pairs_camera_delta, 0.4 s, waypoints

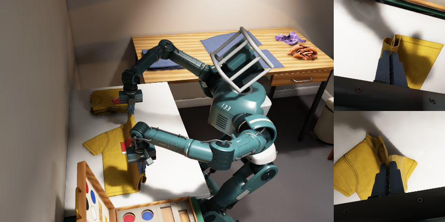R -180 5 1541, -5 78 62, 98 -9 20, 4. L -102 242 1251, -2 79 61, -98 12 -18, 3. Base. Camera 1100, 4 -78 -63

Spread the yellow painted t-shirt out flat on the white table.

R: position x=-24 y=-21 z=-23 rotation rx=-0.7 ry=-0.2 rz=+0.0 grip=-4 | L: position x=-23 y=-20 z=-23 rotation rx=-0.1 ry=+0.0 rz=+0.7 | base forward=-1 left=+0 turn_left=+0.0
